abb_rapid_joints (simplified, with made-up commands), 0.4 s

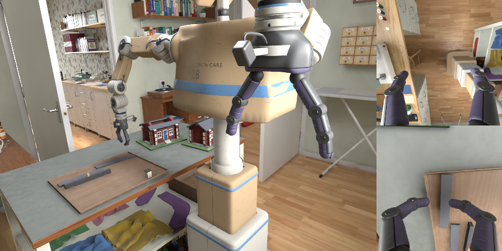R joints 34 99 -99 100 -26 -7 7, 92 -614 85, -1 -9 -100, 13 99 -9, 35, tips 0 -26 131, 0 25 131. L joints 128 -13 110 84 84 37 -67, 409 390 438, 0 0 -100, 0 -100 0, 126, tips 0 75 146, 0 -74 147. Torso joints 667. Base. Camera 750 562 575, -67 -68 -30, -70 71 -5
T_ROB_R: MoveAbsJ [34.1,98.5,-98.7,100.3,-26.0,-7.2,7.2], v10, fine, tool0;
T_ROB_R: g_MoveTo 34.9;
T_ROB_R: Set_thumb [0.0,-26.1,131.3];
T_ROB_R: Set_index [0.0,25.4,130.6];
T_ROB_L: MoveAbsJ [127.7,-12.7,110.2,84.1,83.9,37.4,-66.8], v10, fine, tool0;
T_ROB_L: g_MoveTo 126.1;
T_ROB_L: Set_thumb [0.0,74.5,146.0];
T_ROB_L: Set_index [0.0,-74.1,146.5];
Set_torso [667.0];
Set_base [0.0,0.0,0.0];

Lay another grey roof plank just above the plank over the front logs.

T_ROB_R: MoveAbsJ [31.4,87.3,-100.8,87.1,-20.3,0.3,6.6], v150, fine, tool0;
T_ROB_R: g_MoveTo 34.7;
T_ROB_R: Set_thumb [0.0,-25.8,130.3];
T_ROB_R: Set_index [0.0,25.8,130.5];
T_ROB_L: MoveAbsJ [127.7,-12.7,110.1,84.3,83.8,37.4,-67.0], v10, fine, tool0;
